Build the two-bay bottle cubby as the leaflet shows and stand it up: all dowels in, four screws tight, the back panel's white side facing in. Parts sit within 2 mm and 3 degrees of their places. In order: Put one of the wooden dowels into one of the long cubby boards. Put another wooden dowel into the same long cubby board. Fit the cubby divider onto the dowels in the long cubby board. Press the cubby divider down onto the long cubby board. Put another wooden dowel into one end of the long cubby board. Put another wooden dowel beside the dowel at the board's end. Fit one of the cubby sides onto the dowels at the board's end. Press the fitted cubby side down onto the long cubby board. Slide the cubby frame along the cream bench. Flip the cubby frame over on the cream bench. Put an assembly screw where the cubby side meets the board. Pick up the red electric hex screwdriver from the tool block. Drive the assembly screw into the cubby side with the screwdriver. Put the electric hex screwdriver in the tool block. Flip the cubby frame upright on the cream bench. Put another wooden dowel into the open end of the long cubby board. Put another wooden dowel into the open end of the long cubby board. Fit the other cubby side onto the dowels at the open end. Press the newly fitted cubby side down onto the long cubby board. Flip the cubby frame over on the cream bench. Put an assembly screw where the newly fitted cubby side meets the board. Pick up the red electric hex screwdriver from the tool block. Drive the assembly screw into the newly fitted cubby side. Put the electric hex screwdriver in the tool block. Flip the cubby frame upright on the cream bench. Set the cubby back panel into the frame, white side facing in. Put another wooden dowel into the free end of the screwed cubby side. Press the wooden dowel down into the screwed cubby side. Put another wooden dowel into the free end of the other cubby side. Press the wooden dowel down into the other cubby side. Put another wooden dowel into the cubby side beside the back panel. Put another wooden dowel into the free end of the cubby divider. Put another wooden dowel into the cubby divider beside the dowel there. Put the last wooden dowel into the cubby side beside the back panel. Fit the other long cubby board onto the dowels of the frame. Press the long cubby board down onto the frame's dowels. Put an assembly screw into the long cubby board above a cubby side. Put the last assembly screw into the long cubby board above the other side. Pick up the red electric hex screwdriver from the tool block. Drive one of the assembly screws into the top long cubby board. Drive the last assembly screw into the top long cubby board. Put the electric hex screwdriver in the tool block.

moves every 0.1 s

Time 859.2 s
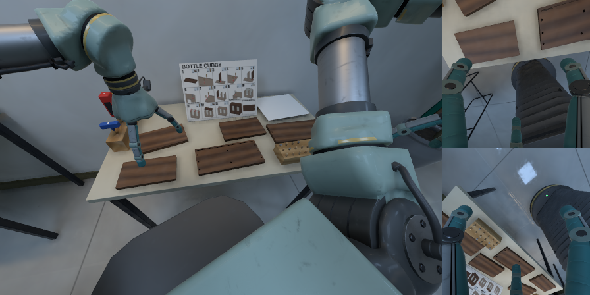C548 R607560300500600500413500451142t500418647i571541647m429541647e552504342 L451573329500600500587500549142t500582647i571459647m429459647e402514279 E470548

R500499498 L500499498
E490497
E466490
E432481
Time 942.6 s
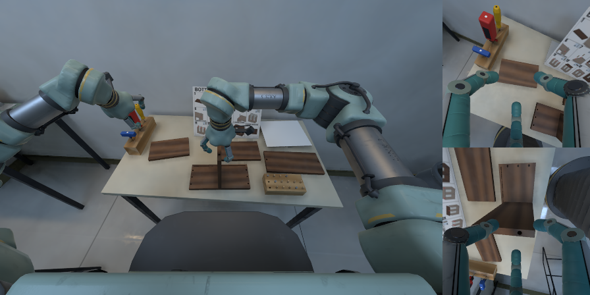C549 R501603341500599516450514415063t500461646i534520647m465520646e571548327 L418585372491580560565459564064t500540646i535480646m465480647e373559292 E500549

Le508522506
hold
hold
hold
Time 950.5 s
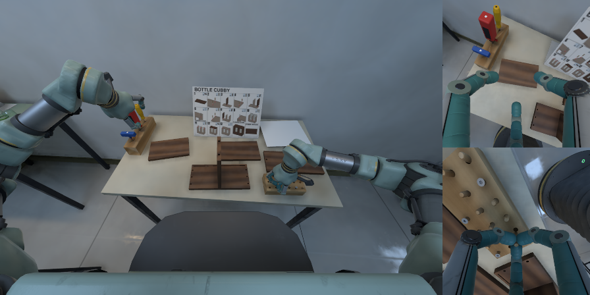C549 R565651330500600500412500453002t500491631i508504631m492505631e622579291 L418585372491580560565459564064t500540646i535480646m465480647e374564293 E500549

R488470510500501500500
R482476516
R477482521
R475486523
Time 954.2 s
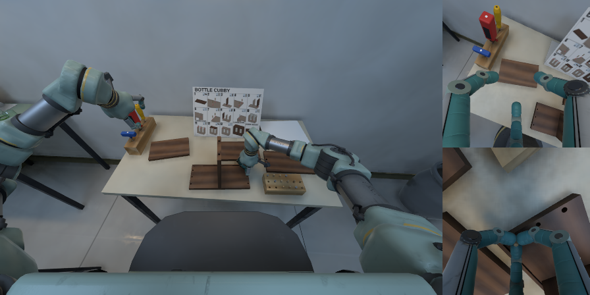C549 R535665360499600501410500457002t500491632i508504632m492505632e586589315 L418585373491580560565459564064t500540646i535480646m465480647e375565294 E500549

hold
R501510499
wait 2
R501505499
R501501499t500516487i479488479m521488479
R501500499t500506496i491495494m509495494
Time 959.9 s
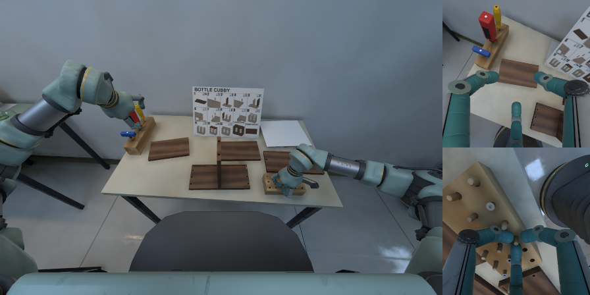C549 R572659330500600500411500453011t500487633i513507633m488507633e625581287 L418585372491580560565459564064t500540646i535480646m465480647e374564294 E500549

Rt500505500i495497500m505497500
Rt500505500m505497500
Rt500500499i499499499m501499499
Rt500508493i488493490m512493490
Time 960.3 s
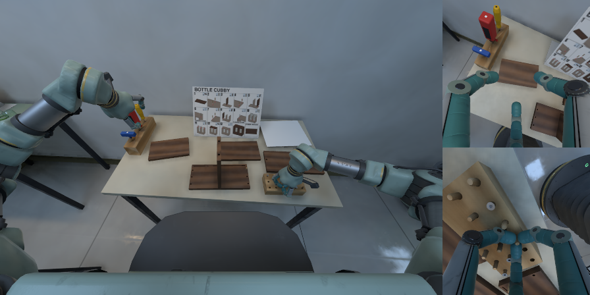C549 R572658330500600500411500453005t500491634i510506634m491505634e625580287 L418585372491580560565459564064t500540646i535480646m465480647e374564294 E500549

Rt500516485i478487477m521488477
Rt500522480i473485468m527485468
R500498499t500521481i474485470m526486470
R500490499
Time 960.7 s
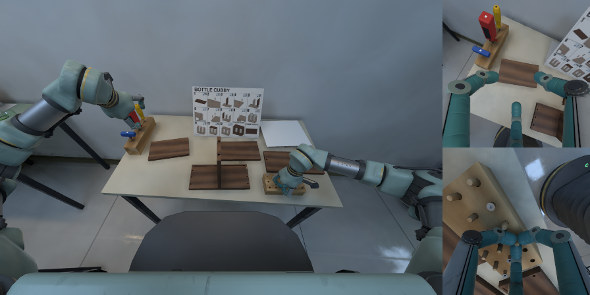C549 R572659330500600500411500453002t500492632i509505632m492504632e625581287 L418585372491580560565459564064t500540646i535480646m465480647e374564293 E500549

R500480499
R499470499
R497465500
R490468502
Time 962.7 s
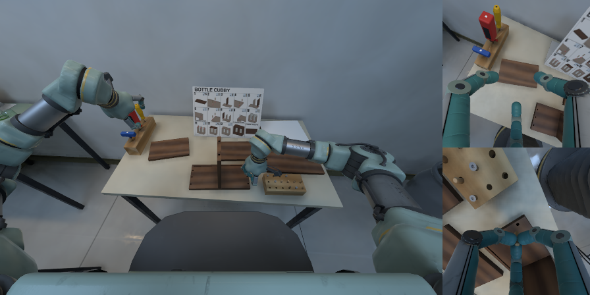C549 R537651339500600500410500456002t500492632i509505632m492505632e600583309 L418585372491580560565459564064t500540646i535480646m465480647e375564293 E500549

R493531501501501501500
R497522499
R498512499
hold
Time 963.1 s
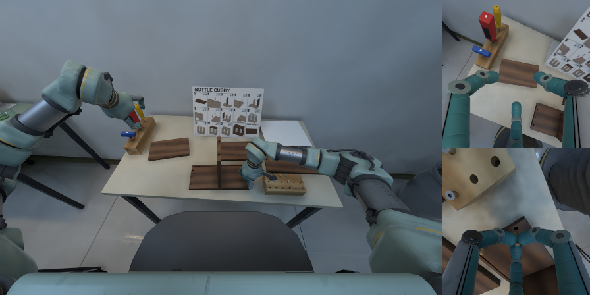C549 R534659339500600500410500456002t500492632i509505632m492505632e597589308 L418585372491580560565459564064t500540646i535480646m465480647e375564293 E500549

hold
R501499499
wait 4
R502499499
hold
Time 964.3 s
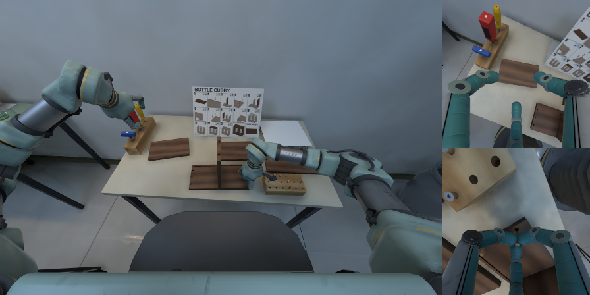C549 R535660340499600500410500457002t500492632i509505632m492505632e597589308 L418585372491580560565459564064t500540646i535480646m465480647e375564293 E500549

R500506499
R500508499
R500507499
R501505499
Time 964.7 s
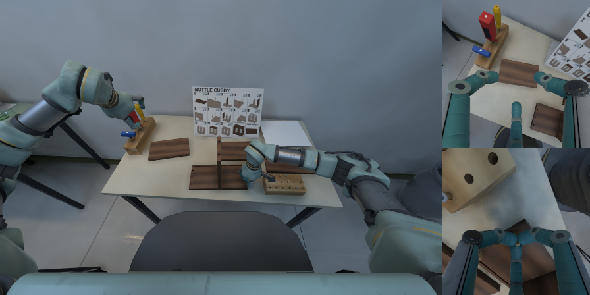C549 R535662340500600500410500456002t500492631i509505632m492504632e596590308 L418585372491580560565459564064t500540646i535480646m465480647e375564293 E500549

hold
R501502499
R501502499
R501506499
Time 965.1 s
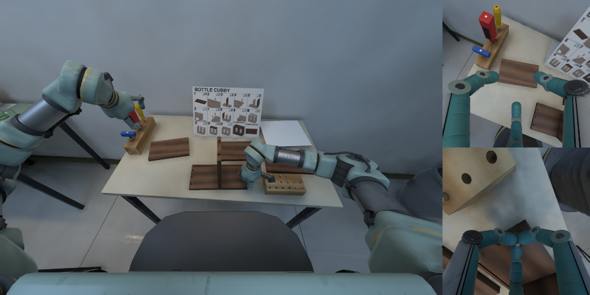C549 R535663340500600500410500457002t500492631i509505632m492504632e596591308 L418585372491580560565459564064t500540646i535480646m465480647e375564293 E500549

R501510499
R501513499
R501514499
R501513499
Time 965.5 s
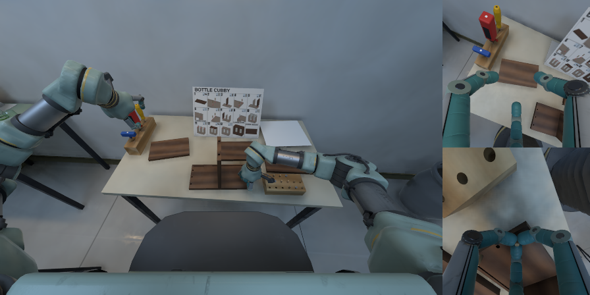C549 R535665340500600500410500457002t500492631i509505631m492505631e596592308 L418585373491580560565459564064t500540646i535480646m465480647e375565294 E500549

hold
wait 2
R501504498
R501500498t500516487i478487480m521488480
R501499498t500506496i491495494m508495494
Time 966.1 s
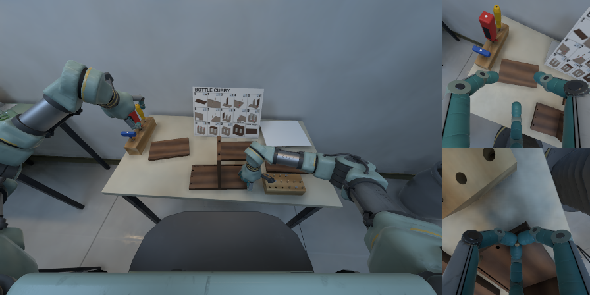C549 R535665340500600500410500457002t500492631i509505631m492505631e596592308 L418585373491580560565459564064t500540646i535480646m465480647e375565294 E500549

Rt500499500i500500501m500500501
Rt500498500i501501500m499501500
Rt500497500i503502500m497502500
Rt500496499i503502499m497502499
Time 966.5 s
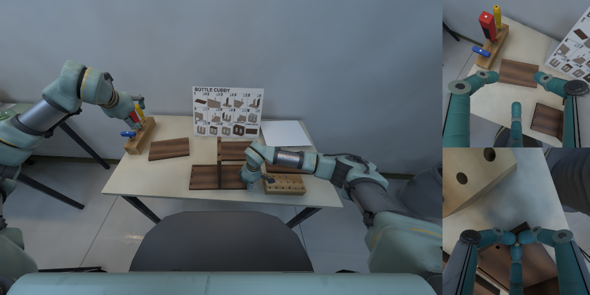C549 R535665340500600500410500457006t500490632i511506632m491505632e596592307 L418585372491580560565459564064t500540646i535480646m465480647e375564293 E500549

Rt500492500i506503500m493504500
Rt500494501i504502501
Rm496502501
hold
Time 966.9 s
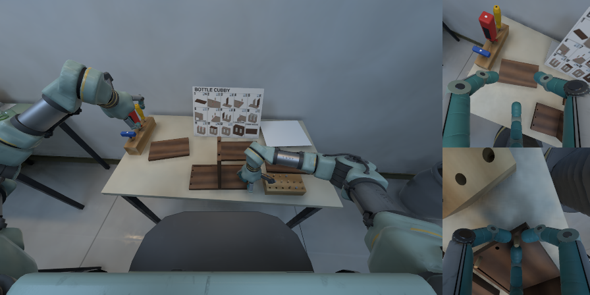C549 R535666339500600500410500457019t500483632i515509632m485509632e596592307 L418585372491580560565459564064t500540646i535480646m465480647e375564293 E500549

R500496499
R500486499
R500473500
R500457500
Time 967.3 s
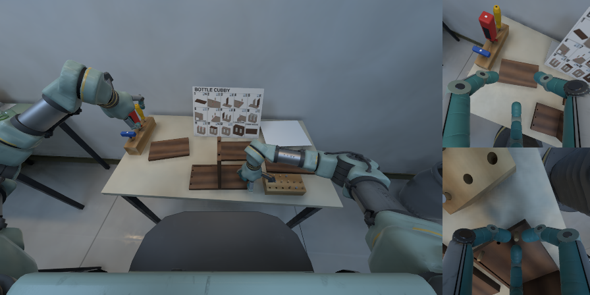C549 R535661340500600500410501456020t500482633i515509633m485509632e596590308 L418585372491580560565459564064t500540646i535480646m465480647e375564293 E500549

R500444500
R500435499499500500500
R501430499
R500428498
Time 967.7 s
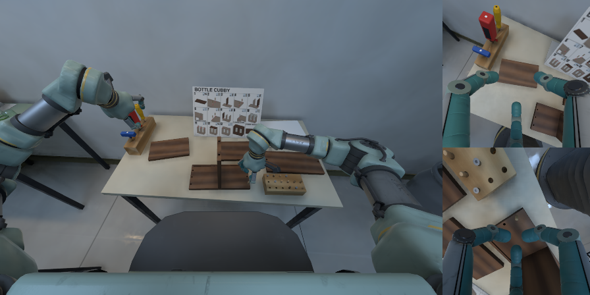C549 R535642340500600500410500457020t500482633i515509633m485509632e599580311 L418585372491580560565459564064t500540646i535480646m465480647e374564293 E500549

R501427499
R500427499
R501427499
R500428499
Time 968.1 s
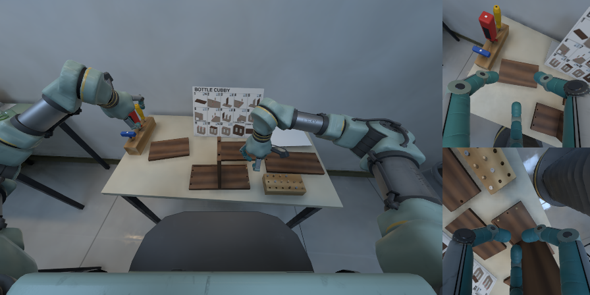C549 R535619340500600500410500457020t500482633i515509633m485509632e600566315 L418585372491580560565459564064t500540646i535480646m465480647e375564293 E500549

R500431498
R500439498
R500451498
R501468499
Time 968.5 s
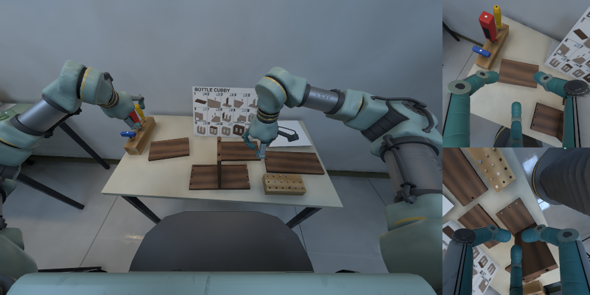C549 R534601340500600500410500456020t500482633i515509633m485509632e600553316 L418585372491580560565459564064t500540646i535480646m465480647e375564293 E500549

R501483499
hold
hold
hold
Rt500499501m499500501
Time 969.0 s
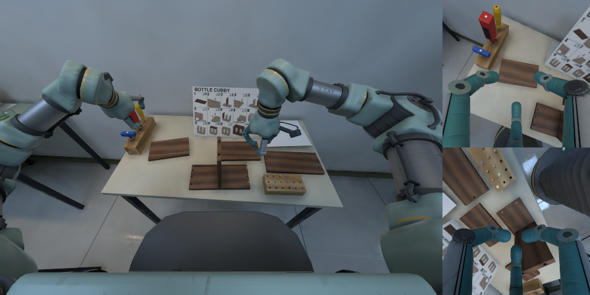C549 R534598340500600500410500456020t500482633i515509633m484509632e600550317 L418585372491580560565459564064t500540646i535480646m465480647e374564293 E500549

Rt500488507i510506508m490506508
Rt500458512i536521514m464521514
Rt500432505i564537505m437537505
Rt500427490i568539489m432539489
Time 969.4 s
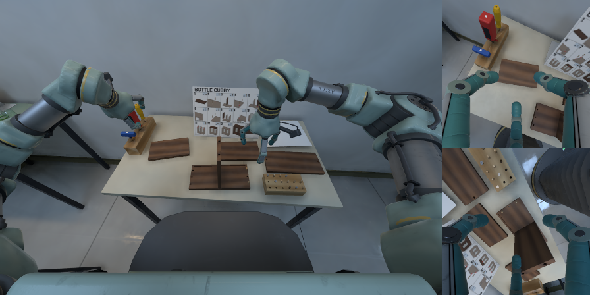C549 R534598340501600500410500456124t500430645i560535647m440535647e600550317 L418585372491580560565459564064t500540646i535480646m465480647e374564293 E500549

Rt500448482i548528482m452527482
Rt500474485i523513484m476513484
Ri508505493m492505493
hold
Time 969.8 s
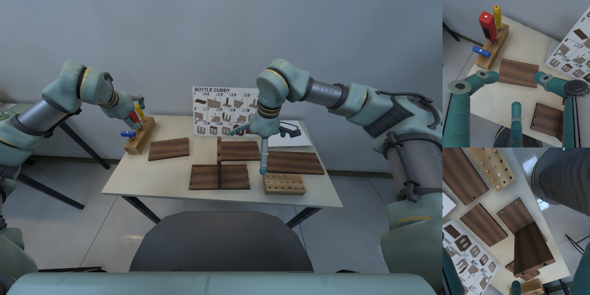C549 R534598340501600500410500456142t500392627i595555629m405555629e600550317 L418585372491580560565459564064t500540646i535480646m465480647e374564293 E500549

hold
B502503507
B506509520
B511516536
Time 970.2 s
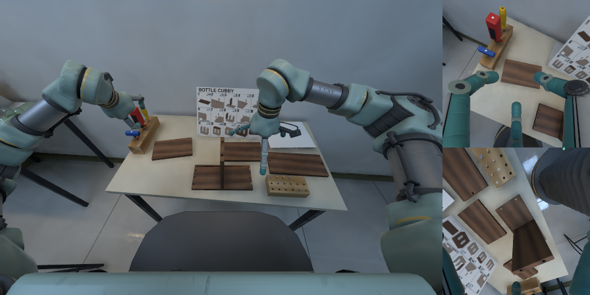C549 R534598340500600500410500456142t500392627i596556629m404555629e600550316 L417585373490579560565460564064t500540646i535480646m465480647e374564295 E500549

B515522549
B518527561
B520531569
B521534575
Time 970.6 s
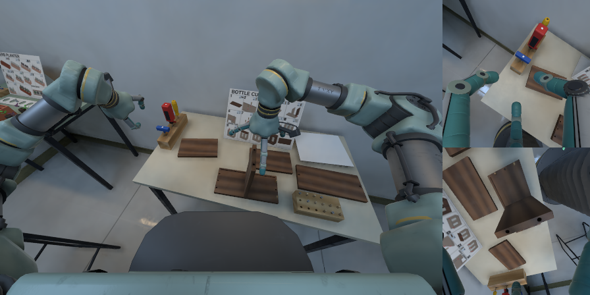C549 R534598340500600499410500456142t500392627i596556629m404555629e603550312 L417586372491580560565460564064t500540646i535480646m465480647e378565295 E500549

B521535577
B521535577
B520533573
B518529565
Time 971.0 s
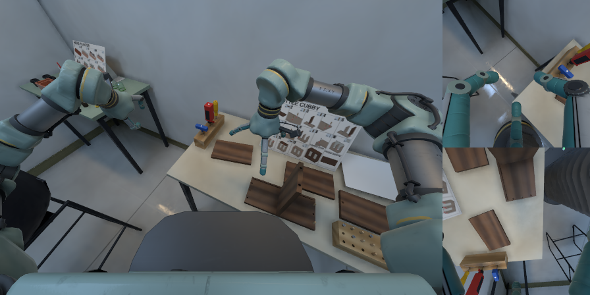C549 R535598339501600499410500456142t500392627i596556629m404555628e604550313 L418585372491580560565459564064t500540646i535480646m465480647e378564295 E500549

B516524555
B513519542
B508513528
B503506513
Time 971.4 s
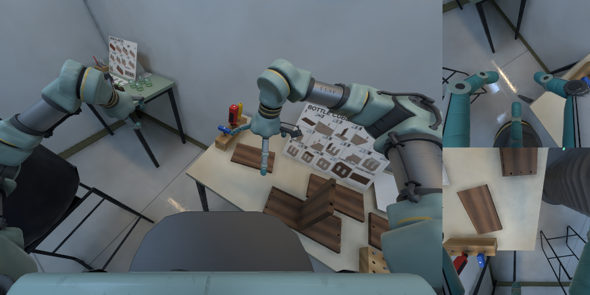C549 R535598339501600499410500456142t500392627i596556629m404555628e602550315 L418586372491580560565459564064t500540646i535480646m465480647e376564293 E500549

hold
hold
hold
hold
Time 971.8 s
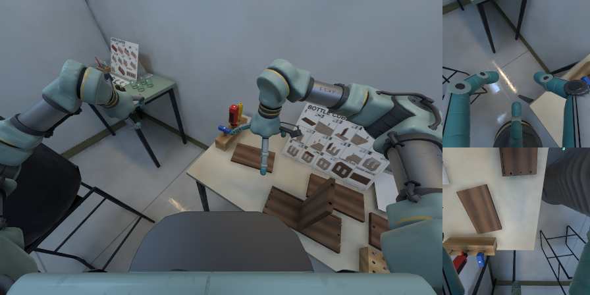C549 R534598340500600500410500456142t500392627i596556629m404555628e599550317 L418585372491580560565459564064t500540646i535480646m465480647e374564294 E500549

hold
hold
hold
hold
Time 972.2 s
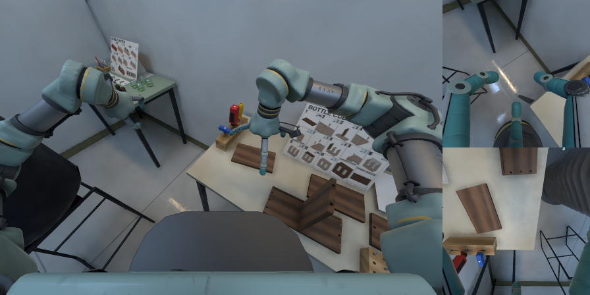C549 R534598340501600500410500456142t500392627i596556629m404555628e600550316 L418585372491580560565459564064t500540646i535480646m465480647e375564293 E500549

hold
hold
hold
hold
R504499504500505500500t500508507i492495505m508495505
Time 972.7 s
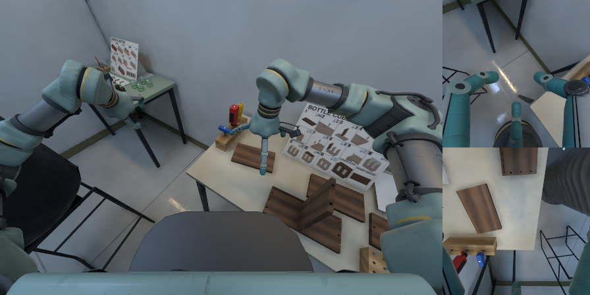C549 R534598340500600500410500456142t500392627i596556629m404555628e600550317 L418585372491580560565459564064t500540646i535480646m465480647e374564293 E500549

R508501509500511500500t500513511i488493509m512493509
R513506516500515500500i490494507m511493508
R516513520500516500500t500505504i496498502m504497503
R518519522500515500500t500502501i497498502m503498502
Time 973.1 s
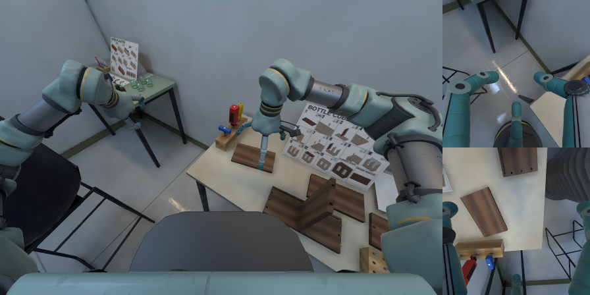C549 R537600344500600499405500468142t500404638i585549636m416548637e601551316 L418585372491580560565459564064t500540646i535480646m465480647e375564293 E500549

R518522522501515500500t500502501i495497504m504498503
R518523523501514500500t500509504i486492508m513493507
R518524522501513500500t500502501i497498502m504498502
R518526522501512500500t500498499i503501498m498502498
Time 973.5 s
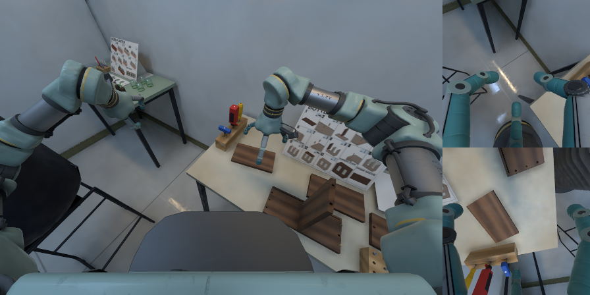C549 R543607351500600499401500484142t500409640i576544642m424544642e602556315 L418585372491580560565459564064t500540646i535480646m465480647e374564293 E500549

R517527522501512500500i507504496
R517528522500512500500m495503498
R517529522500512500500
R517530522501511500500
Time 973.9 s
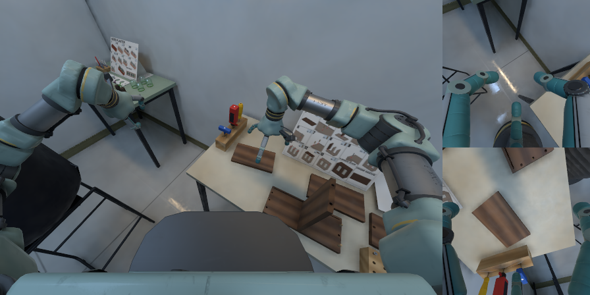C549 R548616359500600499400500497142t500405638i582548638m417548638e602562314 L418585372491580560565459564064t500540646i535480646m465480647e374564293 E500549

R516531521501511500500
R516531520501511500500
R515532519500511500500
R515532518501511500500
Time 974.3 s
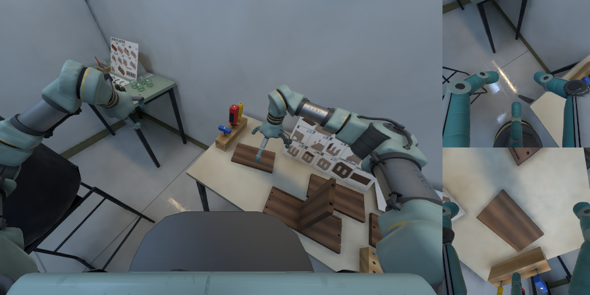C549 R553626365500600499400500509142t500404638i583548638m417548638e601567314 L418585372491580560565459564064t500540646i535480646m465480647e374564293 E500549

R514533518501511500500
R513534517501510500500
R513534516501510500500
R512535514501510500500
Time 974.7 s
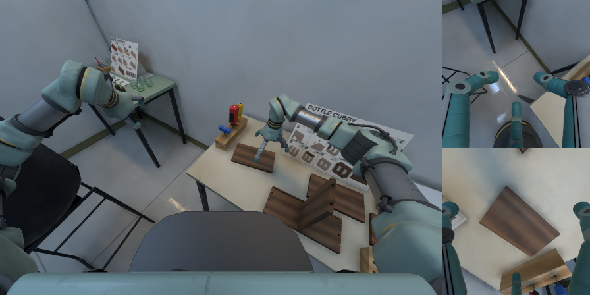C549 R557637371500600500402500520142t500404638i583548638m417548638e598574314 L418585372491580560565459564064t500540646i535480646m465480647e374564293 E500549

R511536513500510500500
R509537511500509500500
R508538509500509500500
R506537507501508500500
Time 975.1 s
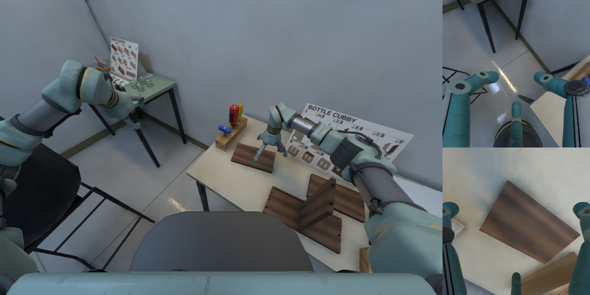C549 R560649375500600499405500530142t500404638i583548638m417548638e594580314 L418585372491580560565459564064t500540646i535480646m465480647e374564293 E500549

R505534504501507500500
R503524501501505500500
hold
hold
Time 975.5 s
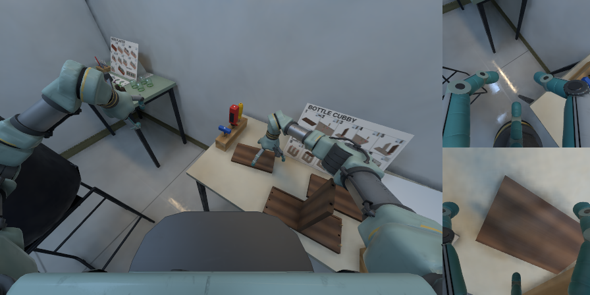C549 R561658377500600500407500536142t500404638i583548638m417548638e590585313 L418585372491580560565459564064t500540646i535480646m465480647e374564293 E500549

R500500499
hold
hold
R500505500
R500512500
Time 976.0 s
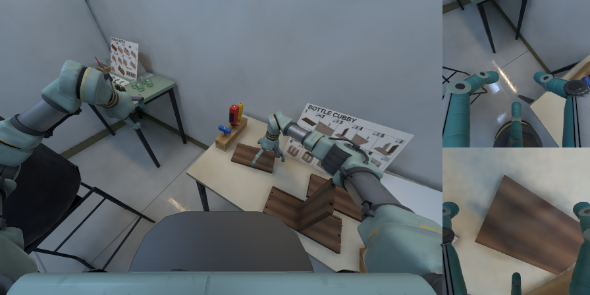C549 R561659377500600500407500536142t500404638i583548638m417548638e590585314 L418585372491580560565459564064t500540646i535480646m465480647e374564293 E500549

R500519500
R501521500
R501520499
R500518499
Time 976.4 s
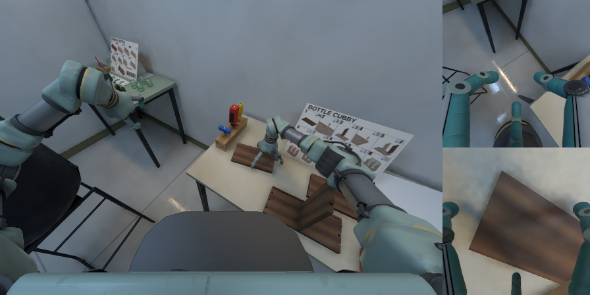C549 R561665377500600500407500536142t500404638i583548638m417548638e587588313 L418585372491580560565459564064t500540646i535480646m465480647e374564293 E500549

R500512498
Rt500504503i497498503m504498503
R500501498t500503502i495497503m507496504
R499497499t500510505i485492507m517490508
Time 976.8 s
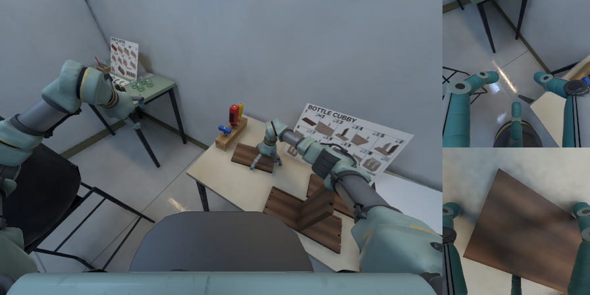C549 R561669377500600500407500536142t500406639i581547640m419547640e585590313 L418585372491580560565459564064t500540646i535480646m465480647e374564293 E500549

R498497500t500522508i471483510m531482511
R498497500t500530509i460477510m542476510
R498498500t500526507i461480508m540479508
R497500499t500521505i461485507m540483506
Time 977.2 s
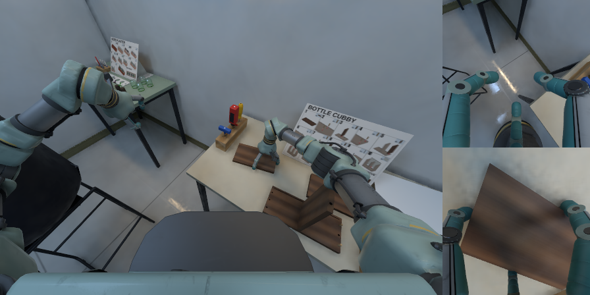C549 R561667378501600500407501536142t500422646i576533644m425533645e585589314 L418585372491580560565459564064t500540646i535480646m465480647e375564294 E500549

R496501500t500517504m541487506
R495501500i461488506
R495501500m541489506
R495501500
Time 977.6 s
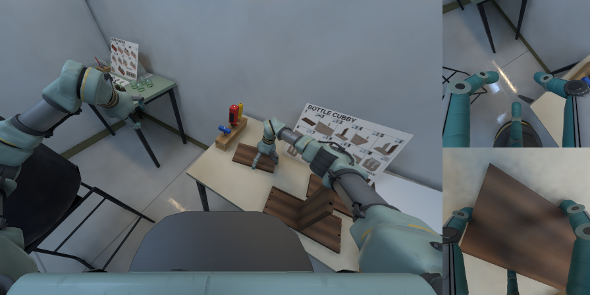C549 R560667379502600500407502537142t500423647i576533644m425532645e583589315 L418585372491580560565459564064t500540646i535480646m465480647e374564294 E500549

R495501499
R495501499
R495501499
hold
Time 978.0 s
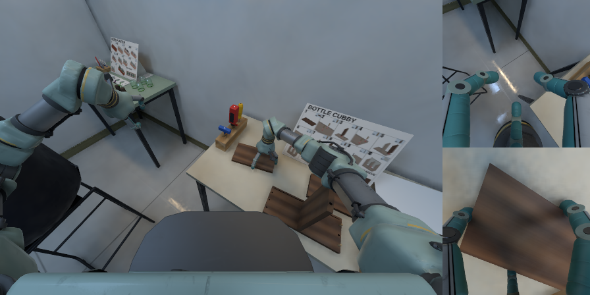C549 R559667379502600500407502537142t500423647i576533644m425532645e583589315 L418585372491580560565459564064t500540646i535480646m465480647e374564294 E500549

Ri460488507m542490506
hold
hold
R498493498 L501484499e500488503
R498485498 L501469499e499472504
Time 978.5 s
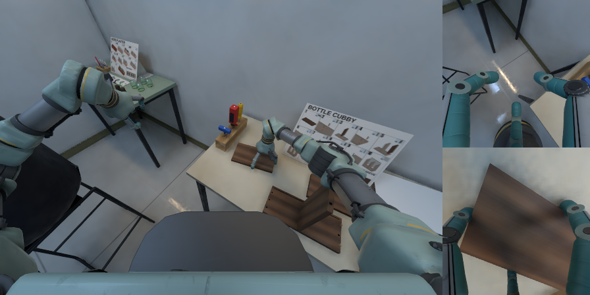C549 R559667379501600500407501537142t500423647i576533644m425533645e583589315 L418585372491580560565459564064t500540646i535480646m465480647e374564294 E500549

R499477499 L501448499e499452506
R501468499i458488506m542488505e507492502 L501435498e502445506
R501457498t500514502e514482503 L500426497e505445507
R500448498 L500425497e508445506
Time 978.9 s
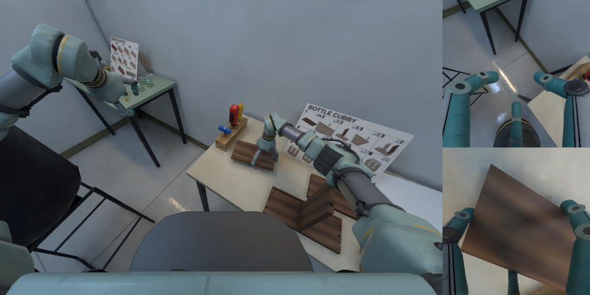C549 R558660378500600500407500536142t500425647i576534644m426534645e586587314 L418568372491580560565459564064t500540646i535480646m465480647e374549294 E500549

R501447499i459488506m542489505 L501433497
R500454498 L501446498
R501469499 L501465498
R500482499 L501481499
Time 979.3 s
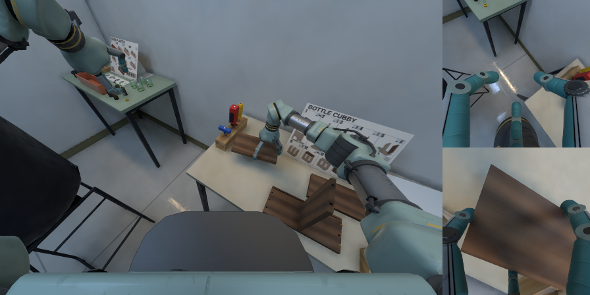C549 R558645378500600500407500536142t500425647i577534644m426534645e591578316 L418549372491580560565459564064t500540646i535480646m465480647e376535295 E500549

hold
Ri458488506
hold
Ri458489506
hold
Rt500513502
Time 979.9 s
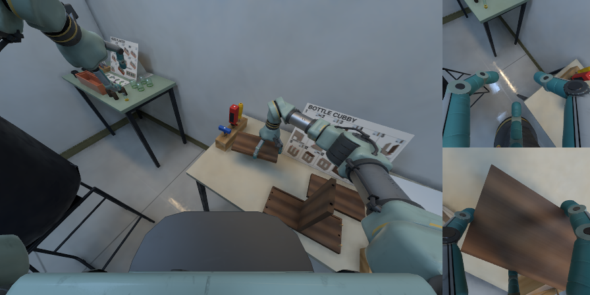C549 R558644378500600500407500536142t500426647i576535644m426535645e591577316 L418548372491580560565459564064t500540646i535480646m465480647e377534296 E500549

L500498498
hold
R499497498
Ri458489506m543489505
hold
Rt500512502i457489506
R501498499
hold
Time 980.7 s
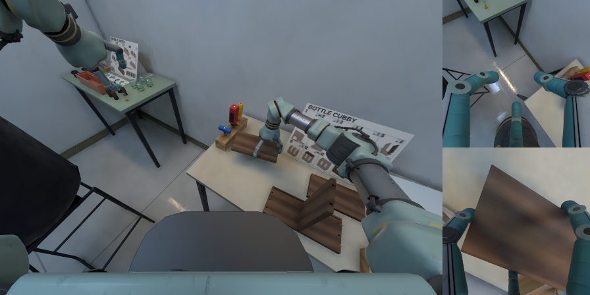C549 R558644378500600500407500536142t500426647i576535644m426535645e591577316 L418547372491580560565459564064t500540646i535480646m465480647e377534295 E500549

B498496496
B493486483
Rm544490505 B486472465
B479460449
